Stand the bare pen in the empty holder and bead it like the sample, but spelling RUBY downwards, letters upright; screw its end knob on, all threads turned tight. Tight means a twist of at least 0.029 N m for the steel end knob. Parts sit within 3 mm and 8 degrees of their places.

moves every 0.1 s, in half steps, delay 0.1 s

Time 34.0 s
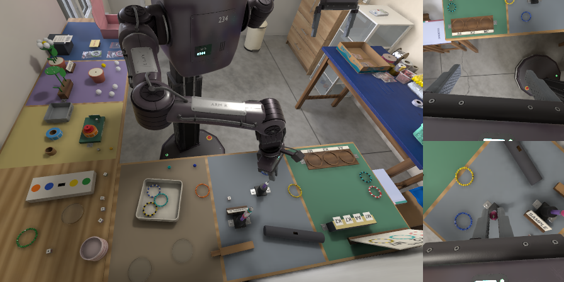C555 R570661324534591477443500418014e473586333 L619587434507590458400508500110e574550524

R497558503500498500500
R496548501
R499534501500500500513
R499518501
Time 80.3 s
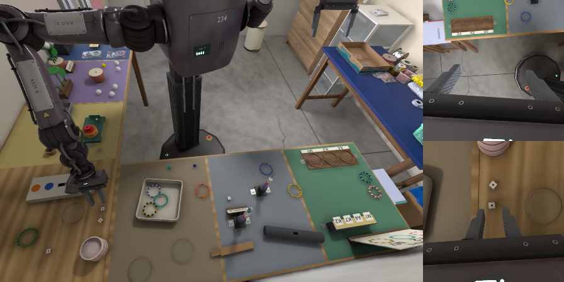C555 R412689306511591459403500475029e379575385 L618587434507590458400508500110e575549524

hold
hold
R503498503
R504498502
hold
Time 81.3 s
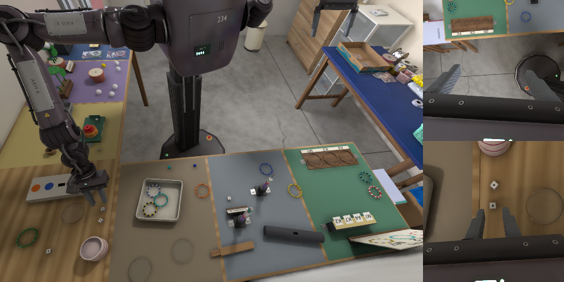C555 R413689305511591459403500475029e379576383 L618587434507590458400508500110e575549524

R505528485500502500500
R505526487
R503520492
R500510497
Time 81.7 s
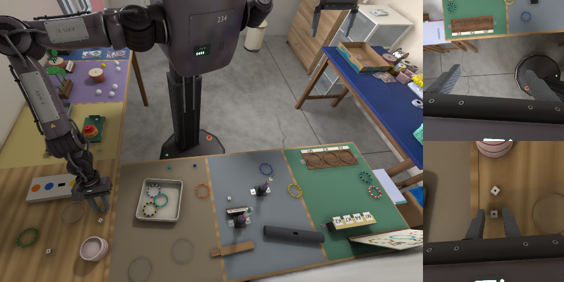C555 R414696301510590459403500477029e382578376 L619587434507590458400508500110e575549524

hold
hold
R500498503500500500471
hold
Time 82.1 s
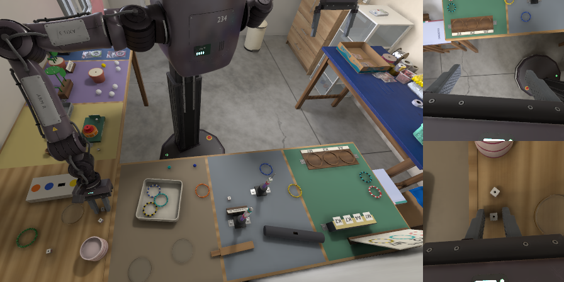C555 R414697301510590459403500477029e382579375 L618587434507590458400508500110e574549524

hold
hold
hold
hold
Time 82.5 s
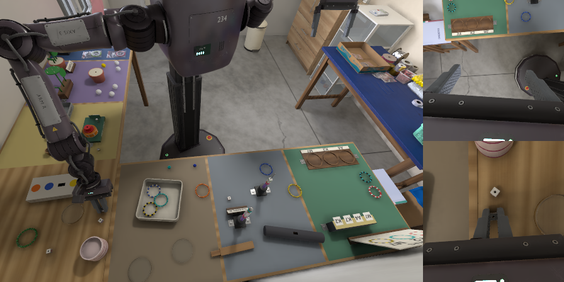C555 R414697301510591459403500477012e382579375 L619587434507590458400508500110e575549524

hold
hold
R501476501
R507452502
R529434508501494501500
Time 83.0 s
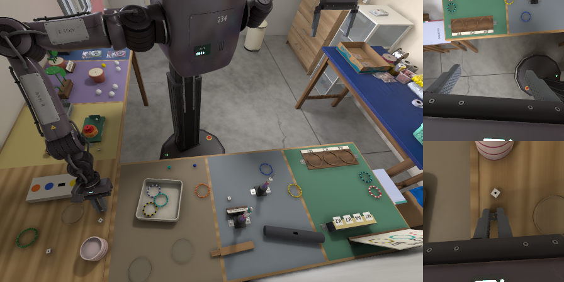C555 R415694301510590459403500477011e382578376 L618587434507590458400508500110e575549524

R555428512503486503500e490496528
R577432513504476504500e497504511
R592444513506470503500
R600454514506468503500
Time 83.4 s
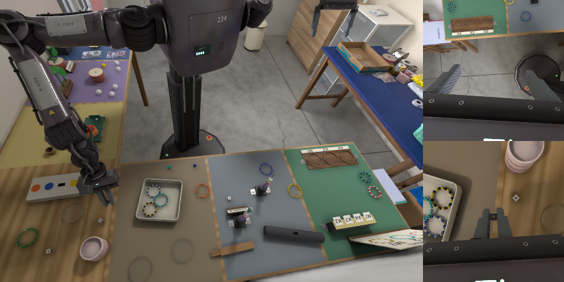C555 R428679303513592462407498464011e380577382 L618587434507590458400508500110e575549524

R603460516506468503500
R604464518506468503500
R604468518506468503500
R606472517504468502500
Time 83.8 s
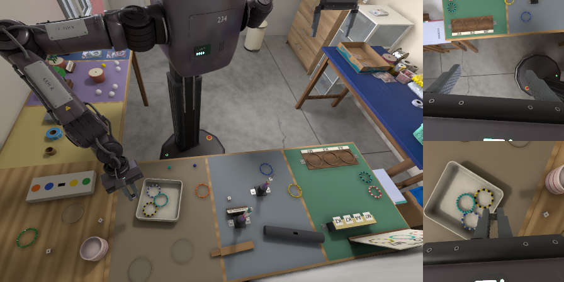C555 R451671307519593470418498442011e383579373 L619587434507590458400508500110e575549524

R606474517504468502500
R607474518504466502500
R607474518503466500500
R606476517503468497500e555500435
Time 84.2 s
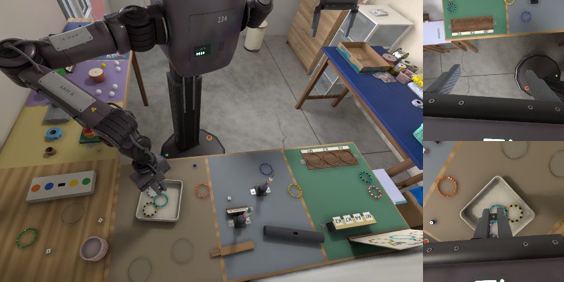C555 R472666310524594477433499425011e392581359 L619587434507590458400508500110e574549524

R604478518503468497500
R606476517500468497500
R607480518500468497500
R607480518500466497500
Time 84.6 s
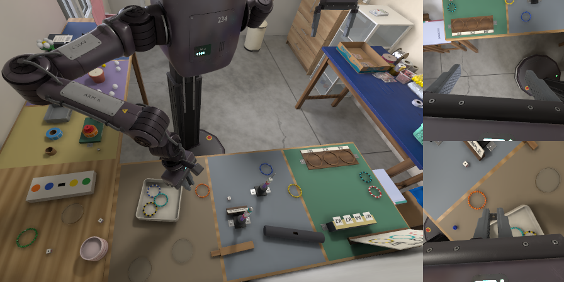C555 R499660314530594486457501410011e406582345 L619587434507590458400508500110e574549524

R607480518500468494500
R606478517500468494500e584492461
R604480518500468494500
R606482517499468493500
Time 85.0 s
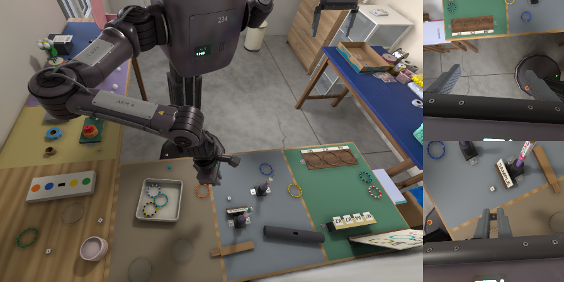C555 R523656317535593495481502402011e424581335 L619587434507590458400508500110e574550524

R607482518497468491500
R606480517496468493500
R603482516497470494500
R594484516499476493500
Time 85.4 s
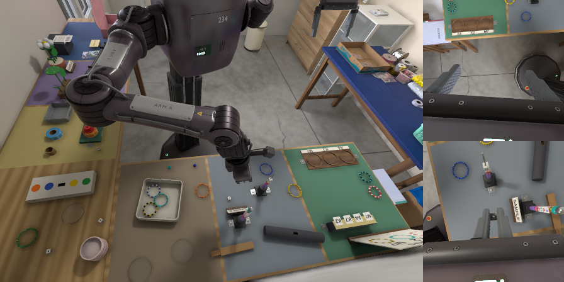C555 R547652321540592503506501400011e444581330 L619587434507590458400508500110e574550524

R580486513499484493500
R558488509
R537492507499498499500
R517496503
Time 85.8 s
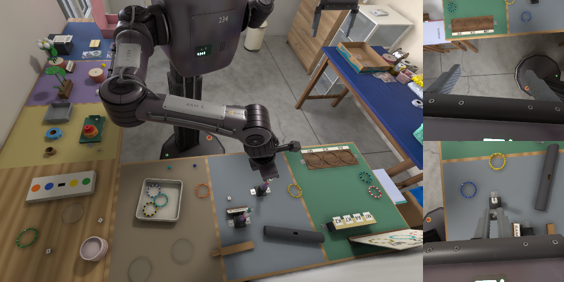C555 R564650324542590507516500401011e460580330 L619587434507590458400508500110e574550524

R501498501
hold
hold
hold
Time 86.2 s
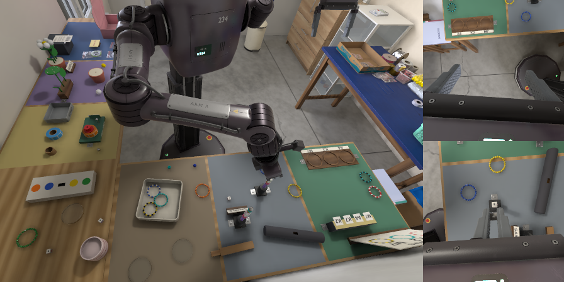C555 R565650324542590507517500401011e462580331 L619587434507590458400508500110e574550524

hold
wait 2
R494498500
R493498498
R494498500
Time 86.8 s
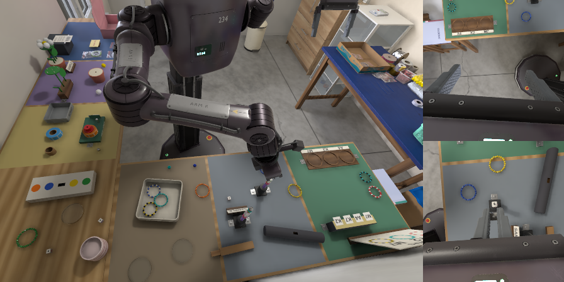C555 R565650324542590507516500401011e462580331 L619587434507590458400508500110e574550524

hold
hold
R507500502
R517500503
R520502504
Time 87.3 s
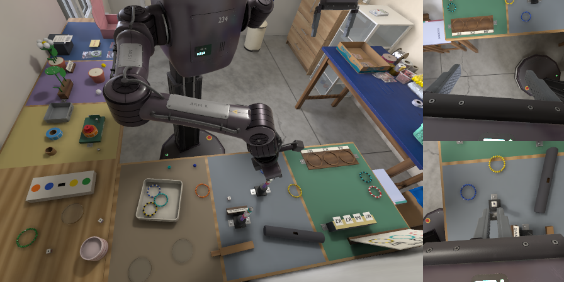C555 R565650324542590507516500401011e463580331 L619587434507590458400508500110e574550524

R521502502
R515500502
R507498502
R500500500
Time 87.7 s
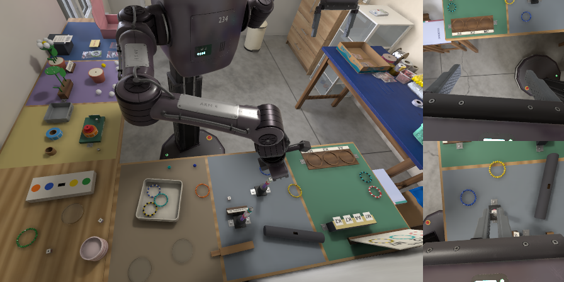C555 R570650324542590507517500401011e468580332 L619587434507590458400508500110e574550524

R497504500
R499506501
R499504501
R497504503
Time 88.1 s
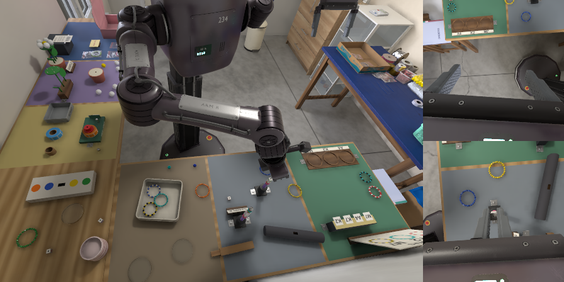C555 R571651324542590507516500401011e468580332 L619587434507590458400508500110e574550524

R496504501
hold
hold
hold
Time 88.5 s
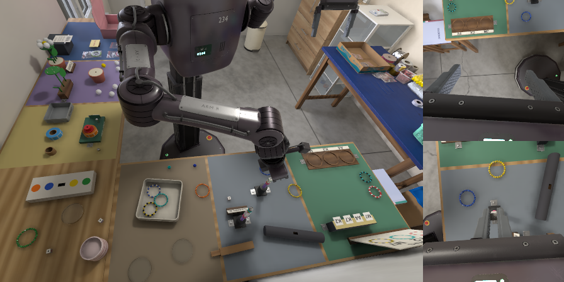C555 R571652324542590507516500401011e468581332 L619587434507590458400508500110e574550524

hold
R499510501
R499526501
R497538503
R497542503
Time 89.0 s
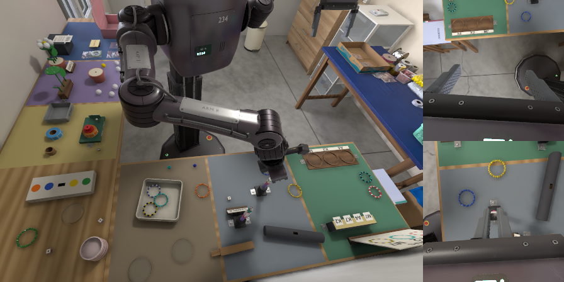C555 R571655324542590507517500401011e469582332 L619587434507590458400508500110e574550524

R499534501
R496524501500500500515
R496512501
hold
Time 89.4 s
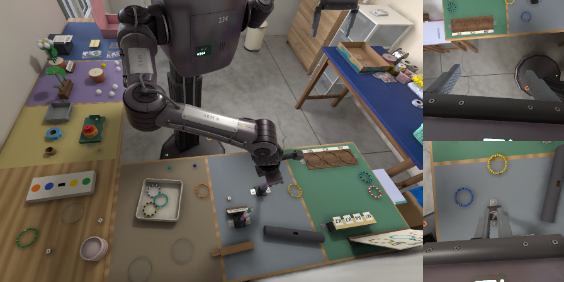C555 R571663324542590507517500401011e469586332 L619587434507590458400508500110e574550524

R499498501
hold
hold
hold
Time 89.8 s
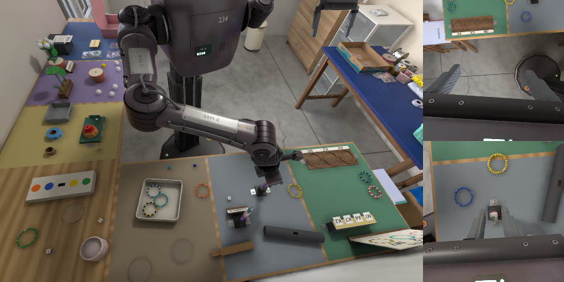C555 R571664324542590507517500401026e469586332 L619587434507590458400508500110e574550524

hold
R475494499
R454492494500502500500
R444496492501512501500
R446502495503522506500
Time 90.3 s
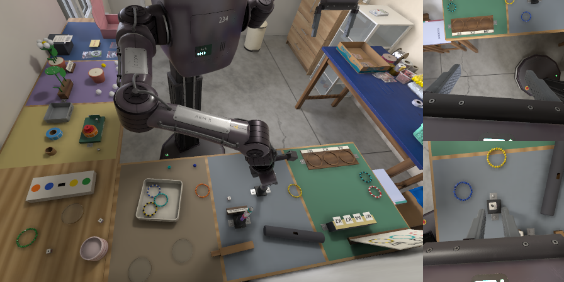C555 R565663323542590506515500401026e464586331 L619587434507590458400508500110e574550524

R455508498503530509500
R463512501503534509500
R469514505501536507500
R469514505500536506500e492502500
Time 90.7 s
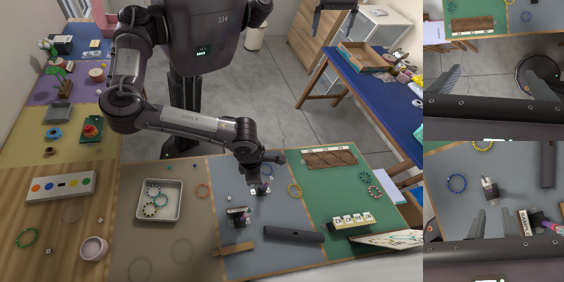C555 R556665323537593499491502400026e457587331 L619587434507590458400508500110e574550524

R469516505500536506500
R469518505500536506500
R470520506500538503500
R473518506500538503503
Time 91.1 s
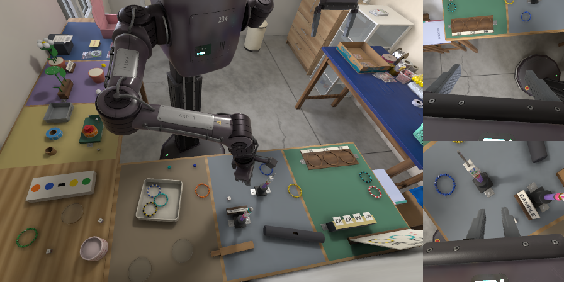C555 R549669324532594489463501407026e455588331 L619587434507590458400508500110e574549524

R471518507498536504500
R473520509497536503500
R474522508497536500500
R476522509497536500500
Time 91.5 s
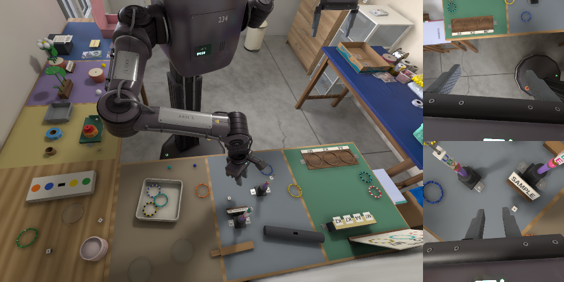C555 R544674325525594479438499421029e454591331 L619587434507590458400508500110e574549524

R476522509496536498500
R476522509496536498500
R476522509496536498500
R477520510494538497500
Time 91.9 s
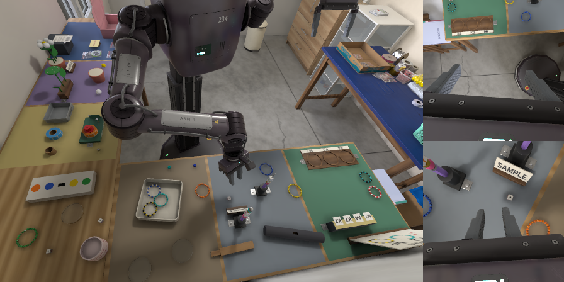C555 R539679327519594470419498442029e455595332 L619587434507590458400508500110e574549524

R477522510493536496500
R478522509493536496500
R480522511494532497500
R483520511494528497500
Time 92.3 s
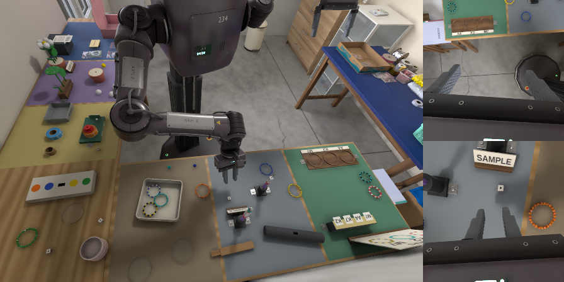C555 R534684329512591461406499466029e457600333 L619587434507590458400508500110e574549524

R484520509496520496500
R486520508497512497500
R488512505499506499500
hold
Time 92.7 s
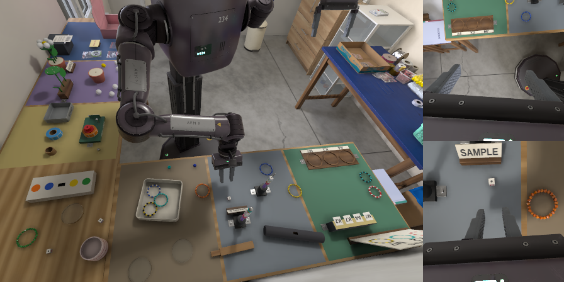C555 R531689331509590458402500479029e458604335 L619587434507590458400508500110e574549524

hold
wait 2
R502504487
R505508470
R506512454500498500500
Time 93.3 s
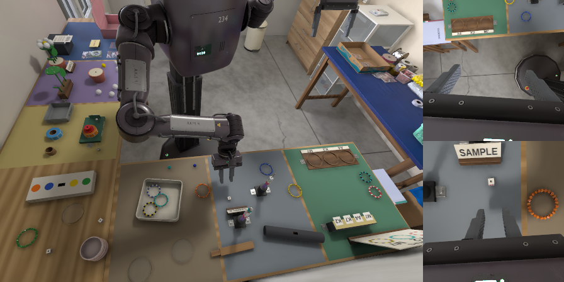C555 R531689331509590458402500479029e458604335 L619587434507590458400508500110e574549524

R509514445500496500500
R509518448
R509520456499498499500
R504522472
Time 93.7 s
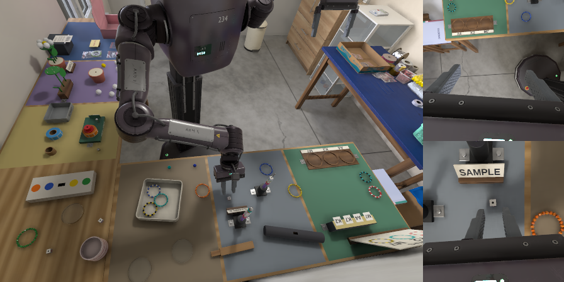C555 R534693319509590458402500478029e458604334 L619587434507590458400508500110e574549524

R502520485
R500512494
R497504500
hold
